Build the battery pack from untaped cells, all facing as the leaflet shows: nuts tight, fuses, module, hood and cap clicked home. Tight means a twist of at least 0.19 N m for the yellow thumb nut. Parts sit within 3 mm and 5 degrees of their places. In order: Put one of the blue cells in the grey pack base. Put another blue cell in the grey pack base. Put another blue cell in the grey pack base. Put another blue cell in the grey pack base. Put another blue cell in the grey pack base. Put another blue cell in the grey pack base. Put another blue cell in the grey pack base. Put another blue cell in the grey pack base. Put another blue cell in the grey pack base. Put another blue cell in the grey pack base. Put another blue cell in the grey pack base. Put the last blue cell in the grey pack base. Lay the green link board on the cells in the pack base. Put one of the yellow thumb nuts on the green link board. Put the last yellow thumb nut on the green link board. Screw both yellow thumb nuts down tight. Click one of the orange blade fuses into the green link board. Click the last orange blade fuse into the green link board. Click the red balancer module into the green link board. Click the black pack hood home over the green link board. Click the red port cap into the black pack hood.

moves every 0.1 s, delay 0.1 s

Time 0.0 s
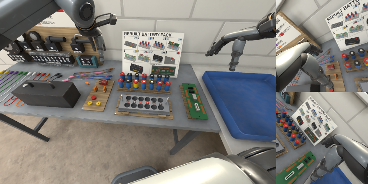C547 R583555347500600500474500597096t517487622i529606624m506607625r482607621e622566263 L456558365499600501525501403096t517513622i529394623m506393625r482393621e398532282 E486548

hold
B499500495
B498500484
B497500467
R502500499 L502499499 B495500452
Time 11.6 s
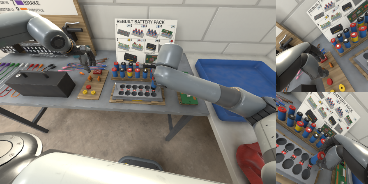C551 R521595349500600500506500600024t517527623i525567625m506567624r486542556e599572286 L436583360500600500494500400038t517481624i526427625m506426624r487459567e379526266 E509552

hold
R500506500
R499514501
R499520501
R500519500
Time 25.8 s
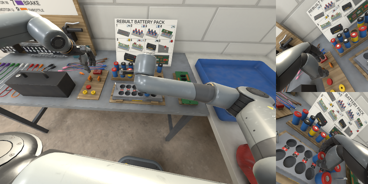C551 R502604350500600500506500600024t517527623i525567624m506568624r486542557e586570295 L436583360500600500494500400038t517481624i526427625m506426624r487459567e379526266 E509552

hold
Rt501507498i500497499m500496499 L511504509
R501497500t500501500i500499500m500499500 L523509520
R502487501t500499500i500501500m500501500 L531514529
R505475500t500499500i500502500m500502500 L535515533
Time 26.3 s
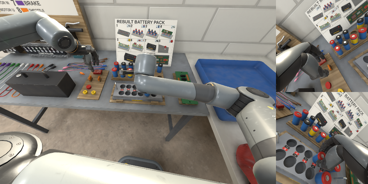C551 R503603351500600500506500600026t517525623i525568625m506568625r486542557e586569295 L443585366500600500494500400038t517481624i526427625m506426624r487459567e381534279 E509552

R520474499t500498500i500502500m500502500 L537515533e522522547
R536480499t500497500i500503500m500503500r500500501 L536516530e525518542
R546486500t500496500i500504500m500504500r500499505 L527520522e519518529
R548489501r500499505 L514522511e510512514
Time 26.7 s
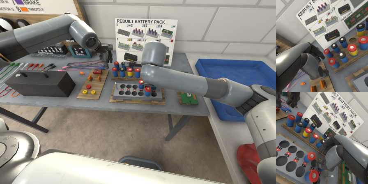C551 R513593350500600500506500600032t517523623i526571625m506572625r487542557e596566290 L458592379500600500494500400038t517481624i526427625m506426624r487459567e390543296 E509552

R548490500t500498500i500502500r500499505 L504515504e503507504
R547490499r500499505e531490472
R547490499r500499504e529489470
R547490500r500500503e526487470 L500500499
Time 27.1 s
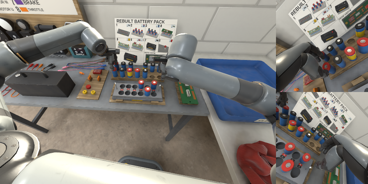C551 R532589351500600500506500600036t517520623i526573625m506574625r487541564e608563280 L460598381500600500494500400038t517481624i526427625m506426624r487459567e391545297 E509552

R547491500
R546490501r500500501 L500500500
R539491500
R529494500
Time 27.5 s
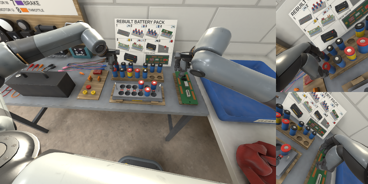C551 R553585351500600500506500600037t517520623i526573625m506574625r487541566e618558267 L460598381500600500494500400038t517481624i526427625m506426624r487459567e391545297 E509552

R516497500
hold
hold
hold
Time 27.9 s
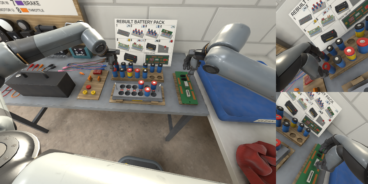C551 R561583351500600500506500600037t517520623i526573625m506574625r487540567e621556261 L460598381500600500494500400038t517481624i526427625m506426624r487459567e391545297 E509552

L500506499
L500512498
L500515499
L500514500
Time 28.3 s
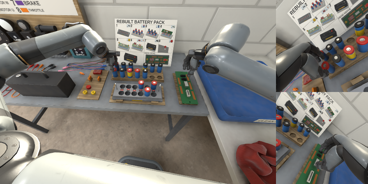C551 R561583351500600500506500600037t517520623i526573625m506574625r487540567e621556262 L460601381500600500494500400038t517481624i526427625m506426624r487459567e391546297 E509552

L500508500
hold
hold
Lt500496500i500504500m500503500
Lt500491500i499506500m500508500
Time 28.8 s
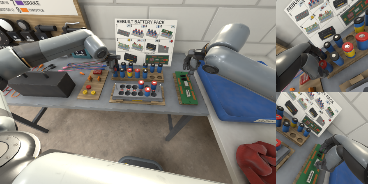C551 R561583351500600500506500600037t517520623i526573625m506574625r487540567e621556262 L460604381500600500494500400037t517481624i526427625m506426624r487459567e391547298 E509552

Lt500494500i499506500m500510500
Lt500495500i499506500m500505500
Lt500496499i500502499m500500499
Lt501489497i500504498m500502498r500500498
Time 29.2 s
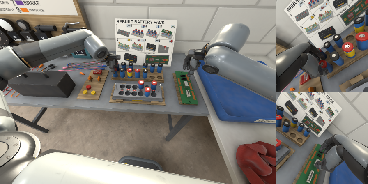C551 R561583351500600500506500600037t517520623i526573625m506574625r487540567e621556262 L460604381500600500494500400027t517476624i525432625m506433625r487459567e391547298 E509552

Lt501484496i499507498m500506498r500500497
Lt501486496r500500497
L500498500t501490498i499506499m500505499r500500497
L500488500m500505498r500500497
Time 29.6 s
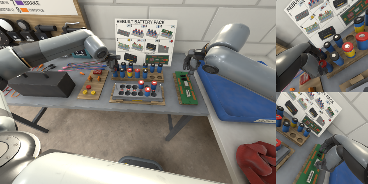C551 R561583351500600500506500600037t517520623i526573625m506574625r487540567e621556262 L460604381500600500494500400025t517474624i525432625m506433625r487459564e391547297 E509552

L500476500r500500497
L500463499r500500497
L501455498t501489497
L504459489t501487497i499507498m500506498r500499497
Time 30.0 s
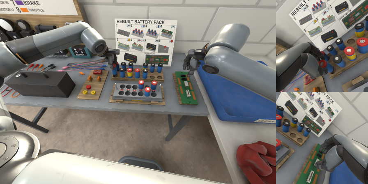C551 R561583351500600500506500600037t517520623i526573625m506574625r487540567e621556261 L460595381500600500494500400025t517474624i525432625m506433624r487459560e391544297 E509552

L508468477t502485496i499508498m500507498
L513482464t502485496
L516494456r500499499
L517499453m500507497
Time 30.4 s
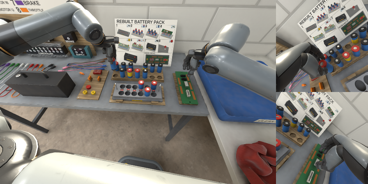C551 R561583351500600500506500600037t517520623i526573625m506574625r487540567e621556262 L464581369500600501494501400024t517474624i525433625m506433625r487458557e388537292 E509552

L517500452
L517500453499500500500
L516501455
L512506466
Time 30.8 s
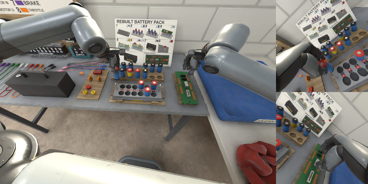C551 R561583351500600500506500600037t517520623i526573625m506574625r487540567e621556262 L472581348500600501494501400024t517474624i525433625m506433624r486458557e387535289 E509552

L507510479
L504507490
hold
L500500500
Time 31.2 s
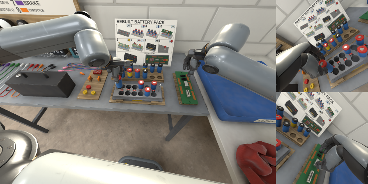C551 R561583351500600500506500600037t517520623i526573625m506574625r487540567e621556262 L475584340500600500494500400024t517474624i525433625m506433624r486458557e387535290 E509552

hold
L500501500
L500511500
L501522501
